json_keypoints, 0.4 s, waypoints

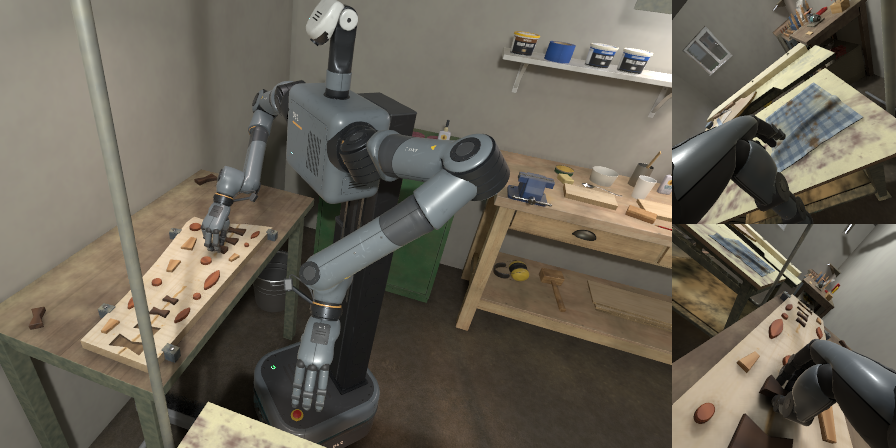R 327 -180 886, 2 1 -100, 74 67 2, 12, tips 17 33 123, 25 61 124, 6 61 124, -13 42 57. L 322 456 984, 1 0 -100, -60 -80 0, 96, tips 17 13 122, 29 -106 123, 6 -107 125, -18 -107 121. Base. Camera 610 933 1725, -46 -71 -54, -87 48 11
{"right": {"points": [325.1, -181.8, 1005.7, 315.5, -190.9, 885.4, 339.1, -169.7, 886.1], "thumb": [17.0, 33.2, 122.6], "index": [24.8, 61.4, 124.1], "middle": [5.6, 61.3, 124.1], "ring": [-13.5, 42.1, 56.6]}, "left": {"points": [321.8, 455.9, 1104.3, 287.9, 409.3, 984.1, 357.1, 502.4, 984.6], "thumb": [16.9, 12.6, 122.0], "index": [29.1, -106.0, 123.5], "middle": [5.6, -106.9, 124.6], "ring": [-18.0, -107.0, 121.0]}, "base": [0.0, 0.0, 0.000]}

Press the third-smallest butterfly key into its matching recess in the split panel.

{"right": {"points": [325.3, -181.6, 1006.2, 314.2, -192.0, 885.9, 340.8, -168.2, 886.6], "thumb": [17.3, 30.5, 122.9], "index": [24.8, 64.2, 124.2], "middle": [5.6, 64.1, 124.3], "ring": [-13.3, 41.7, 56.7]}, "left": {"points": [321.7, 456.0, 1104.3, 287.7, 409.5, 984.1, 356.9, 502.6, 984.5]}}
